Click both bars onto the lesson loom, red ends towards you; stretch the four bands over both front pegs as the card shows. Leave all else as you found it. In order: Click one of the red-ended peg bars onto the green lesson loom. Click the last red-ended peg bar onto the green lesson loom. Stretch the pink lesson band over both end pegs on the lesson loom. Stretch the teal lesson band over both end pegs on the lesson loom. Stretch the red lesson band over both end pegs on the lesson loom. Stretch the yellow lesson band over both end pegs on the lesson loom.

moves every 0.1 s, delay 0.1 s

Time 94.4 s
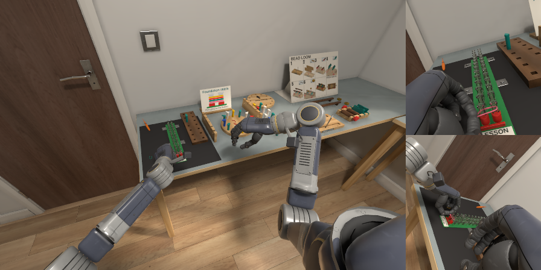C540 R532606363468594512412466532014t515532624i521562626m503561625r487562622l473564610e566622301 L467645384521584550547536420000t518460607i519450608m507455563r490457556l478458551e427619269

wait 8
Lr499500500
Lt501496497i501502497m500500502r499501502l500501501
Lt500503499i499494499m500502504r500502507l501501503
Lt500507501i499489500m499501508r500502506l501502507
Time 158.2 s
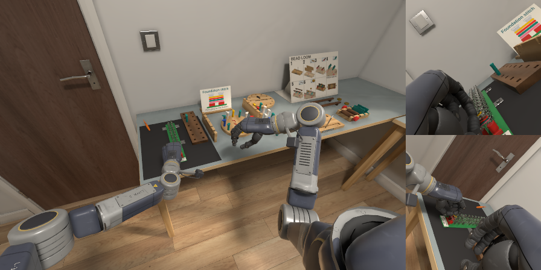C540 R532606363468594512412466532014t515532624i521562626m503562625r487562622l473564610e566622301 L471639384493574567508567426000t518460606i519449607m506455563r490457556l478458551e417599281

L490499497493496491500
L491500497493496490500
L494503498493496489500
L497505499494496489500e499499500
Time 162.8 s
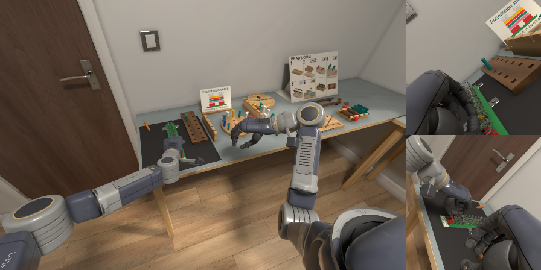C540 R532606363468594512412466532014t515532624i521562626m503562625r487562622l473564610e566622301 L473637387496584555507555417000t518460606i519449607m506455563r490457556l478458551e418593285

L500503498505500500500
L499502498
L499501498
L500500497
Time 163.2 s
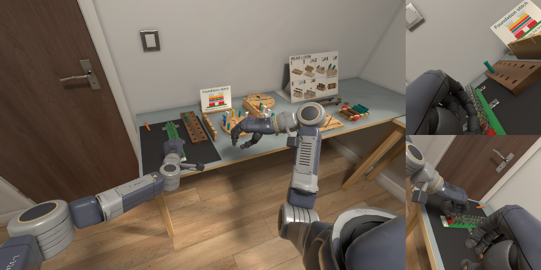C540 R532606363468594512412466532014t515532624i521562626m503562625r487562622l473564610e566622301 L473638387495580560507561421000t518460606i519449607m506455563r490457556l478458551e418595284

L500499496
L500499495
L500500495
L500500496
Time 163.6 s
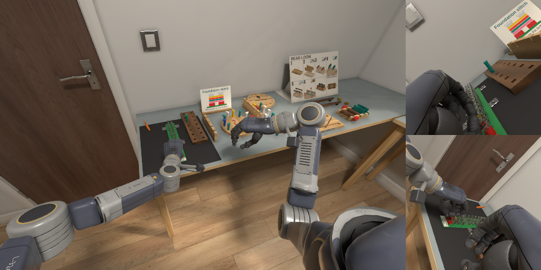C540 R532606363468594512412466532014t515532624i521562626m503562625r487562622l473564610e566622301 L473638385495580560507560421000t518460606i519449607m506455563r490457556l478458551e418596284

hold
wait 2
L499500498
hold
L500500497
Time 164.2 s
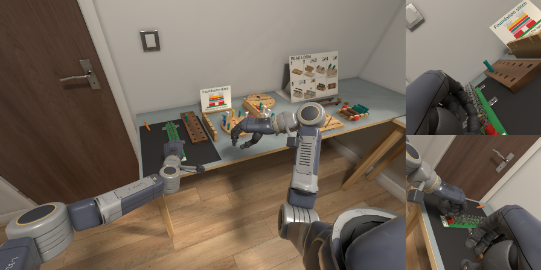C540 R532606363468594512412466532014t515532624i521562626m503562625r487562622l473564610e566622301 L473639385495580560507560421000t518460606i519449607m506455563r490457556l478458551e418596284

L500500497
L498500498
L496500498
L494499498500498500500
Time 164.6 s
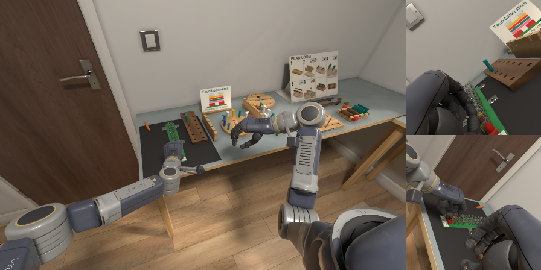C540 R532606363468594512412466532014t515532624i521562626m503562625r487562622l473564610e566622301 L473639384495580560507560421000t518460606i519449607m506455563r490457556l478458551e417596283

L493499498500497500500
L495499499500498500500
hold
hold
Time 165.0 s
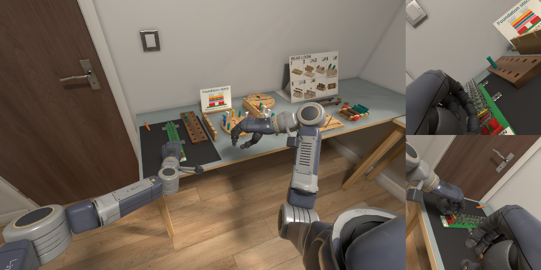C540 R532606363468594512412466532014t515532624i521562626m503561625r487562622l473564610e566622301 L471639384493580560509560421000t518460606i519449607m506455563r490457556l478458551e417597283

hold
L495498499498498496500
L491498499496497493500
L489499498495497491500
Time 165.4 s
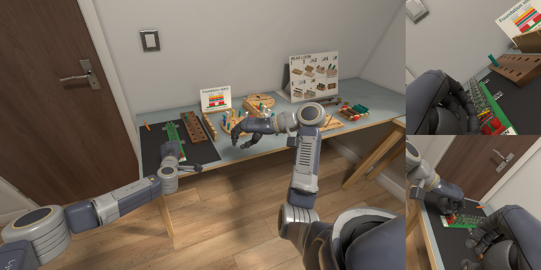C540 R532606363468594512412466532014t515532624i521562626m503562625r487562622l473564610e566622301 L469639384495581558513558420000t518460606i519449607m506455563r490457556l478458551e416597282

L491500497495496490500
L493502497496496489500e496501497
L495504498497495489500
L496504500497495489500
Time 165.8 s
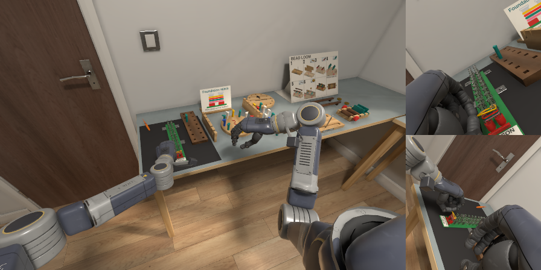C540 R532606363468594512412466532014t515532624i521562626m503562625r487562622l473564610e566622301 L467640383505585553526550417000t518460606i519449607m506455563r490457556l478458551e414597281

L497503501497495489500
L496502502497495489500
L496501503498495489500
L496501504499495490500
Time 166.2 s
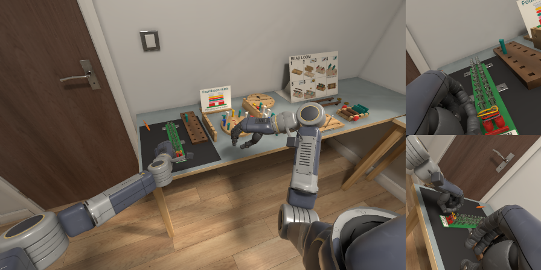C540 R532606363468594512412466532014t515532624i521562626m503562625r487562622l473564610e566622301 L466642384516585550540541418000t518460606i519449607m506455563r490457556l478458551e414599280

L496501505499496492500
hold
L497500501500499499500
L498500497
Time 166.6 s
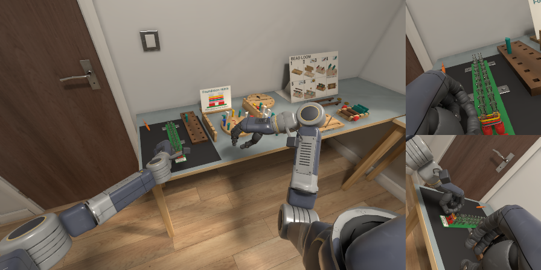C540 R532606363468594512412466532014t515532624i521562626m503562625r487562622l473564610e566622301 L466642386522584550547536419000t518460606i519449607m506455563r490457556l478458551e415601279

L499499494e498500499
L500499492e497500499
L501499492e498501498
L500500493e499501498
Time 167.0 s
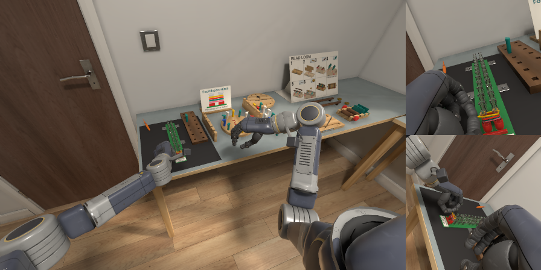C540 R532606363468594512412466532014t515532624i521562626m503562625r487562622l473564610e566622301 L467642383521584550547536419000t518460606i519449607m506455563r490457556l478458551e414601279

hold
L498500500
L498499502
L498499503
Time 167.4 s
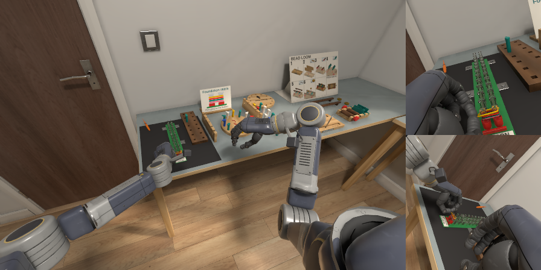C540 R532606363468594512412466532014t515532624i521562626m503561625r487562622l473564610e566622301 L467642383521584550547536420000t518460606i519449607m506455563r490457556l478458551e414601278

L498499503
L498499502
hold
hold
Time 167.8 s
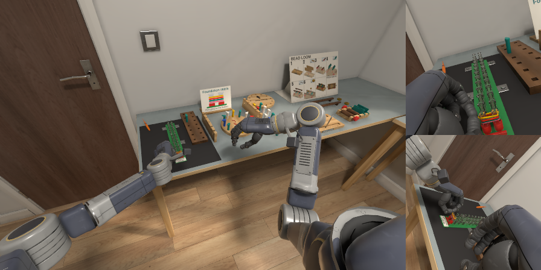C540 R532606363468594512412466532014t515532624i521562626m503561625r487562622l473564610e566622301 L467642384521584550547536419000t518460606i519449607m506455563r490457556l478458551e415601279

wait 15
L499500496
L499501494
hold
hold
L498500501
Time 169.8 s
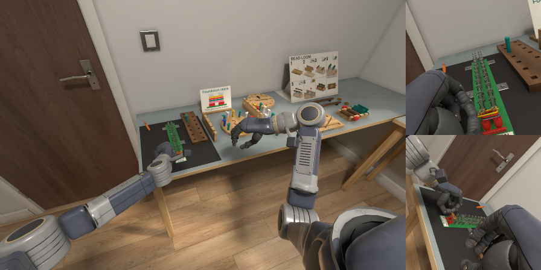C540 R532606363468594512412466532014t515532624i521562626m503562625r487562622l473564610e566622301 L467642383521584550547536419000t518460606i519449607m506455563r490457556l478458551e415601278

L498499503
hold
L498499500
hold
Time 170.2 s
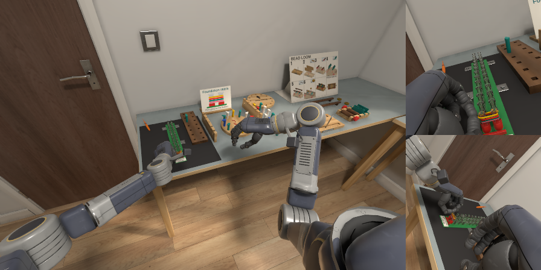C540 R532606363468594512412466532014t515532624i521562626m503561625r487562622l473564610e566622301 L467642384521584550547536419000t518460606i519449607m506455563r490457556l478458551e415601279

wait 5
Lt500496497i500503498m500500502r500500501l500500501
Lt500501499i500497500m500501505r500502503l501502503
Lt500506500i499491500m500501510r500503505l501503505
Lt500507501i499490501m500501506r500502508l501501504
Lt500506501i499491501l500500503
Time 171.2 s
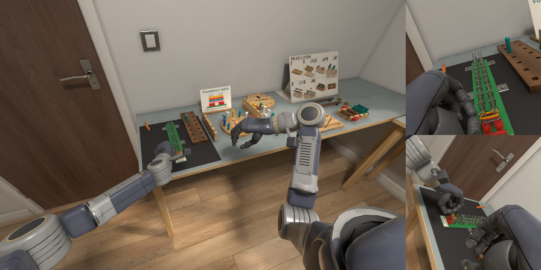C540 R532606363468594512412466532014t515532624i521562626m503562625r487562622l473564610e566622301 L466642384521584550547536420000t518463606i519444607m506457570r490459560l479461555e415601279

Li499496500m500500502r500500504l500500502
Lr500500502l500500502
Lm500500502
Li500501500m500500502l501500502
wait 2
L500500500
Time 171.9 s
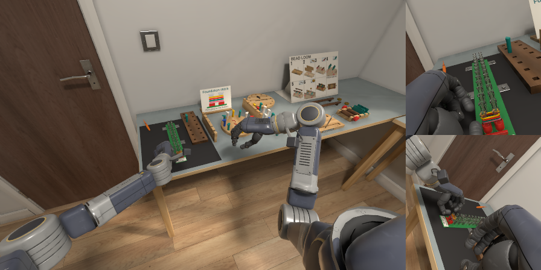C540 R532606363468594512412466532014t515532624i521562626m503561625r487562622l473564610e566622301 L466642384521584550547536419005t518468607i518438608m507457574r490460566l479461559e415601279

L500501500
L499501499
hold
hold
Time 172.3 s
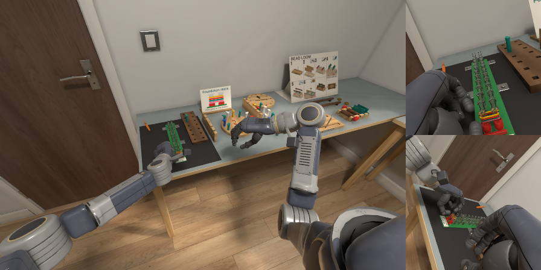C540 R532606363468594512412466532014t515532624i521562626m503561625r487562622l473564610e566622301 L466643385521584550547536419005t518468607i518439608m507457574r490460566l479461559e415601279

L500499499
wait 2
L495492496499500504500t500502500i500498500
L490485493497500509500t499510500i499490500
L490483490496501513500t497515501i498484500e492482507
L492483486495501515500e493480508
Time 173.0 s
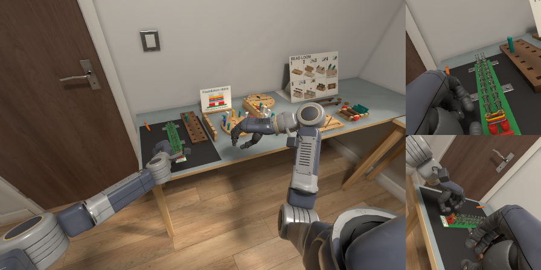C540 R532606363468594512412466532014t515532624i521562626m503562625r487562622l473564610e566622301 L464640383516586548545537419009t518471607i518436608m507457574r490460566l479461559e414599279

L491480476496500515500t498507500e489484503
L491477466497500514500
L492477465497500511500t501501500
L493480469497500509500t501501500
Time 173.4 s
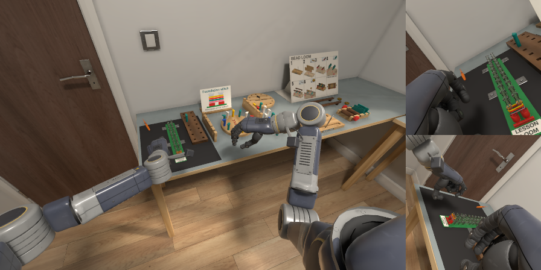C540 R532606363468594512412466532014t515532624i521562626m503561625r487562622l473564610e566622301 L460631373497590543536541416028t515483607i516422608m507457574r490460566l479461559e408592280

L495485476498500507500
L496489482499500505500e494492499
L498494490499500503500
L499497496
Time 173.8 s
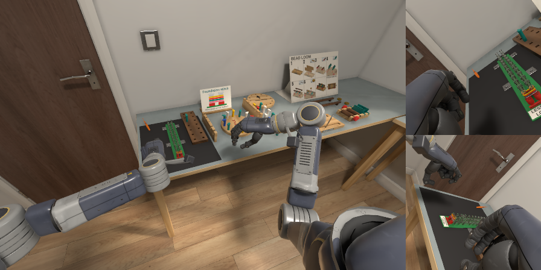C540 R532606363468594512412466532014t515532624i521562626m503562625r487562622l473564610e566622301 L458625363487591540531542415029t516484607i516422608m507457574r490460566l479461559e404589279

hold
hold
hold
hold
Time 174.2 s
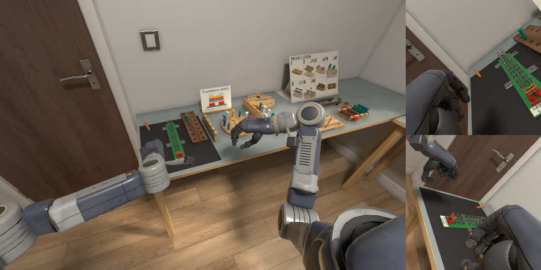C540 R532606363468594512412466532014t515532624i521562626m503562625r487562622l473564610e566622301 L457624362486591539531542414029t516484607i516422608m507457574r490460566l479461559e404588279

hold
hold
hold
hold
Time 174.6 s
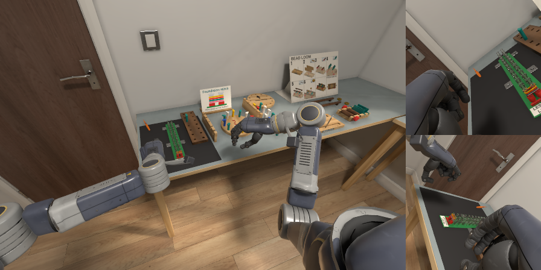C540 R532606363468594512412466532014t515532624i521562626m503561625r487562622l473564610e566622301 L457624362486591539531542414029t516484607i516422608m507457574r490460566l479461559e404588279

hold
hold
hold
hold
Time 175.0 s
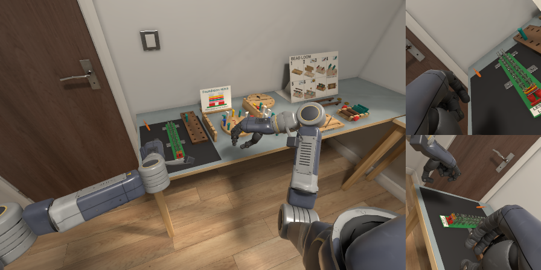C540 R532606363468594512412466532014t515532624i521562626m503561625r487562622l473564610e566622301 L457624362486591539531542414029t516484607i516422608m507457574r490460566l479461559e404588279

done
